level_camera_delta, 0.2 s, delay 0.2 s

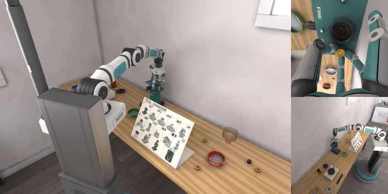R 80 758 1500, 0 100 -1, 97 0 -25, 20, tips 0 -18 142, 94 -31 143, 15 12 144, -5 16 143, -91 -30 145. Base. Camera 983, -2 51 86, 100 4 0

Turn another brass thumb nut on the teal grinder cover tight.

R500502502500514500484t500524483i494502502m479483483r506478486l502501501 B500500500
